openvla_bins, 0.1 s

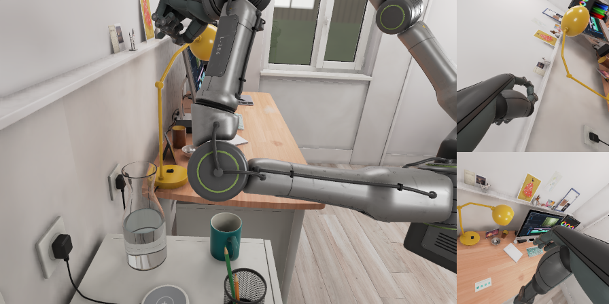R 262 -544 1017, -5 90 43, -71 -33 62, 114, tips 18 -13 147, 25 124 148, 5 125 149, -15 125 145, -33 123 122. L -143 -235 693, -63 65 43, 45 75 -48, 0, tips 39 -93 113, 34 -131 144, 7 -48 76, -12 -45 70, -26 -45 65. Camera 629, 5 -90 -43

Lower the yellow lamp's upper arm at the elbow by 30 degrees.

128 128 128 128 128 128 255 128 128 128 128 128 128 128 128 128 128 128 128 128 128 128 128 121 145 128 122 134 0 128 128 128 128 128 128 128 128 128 128 128 128 128 128 128
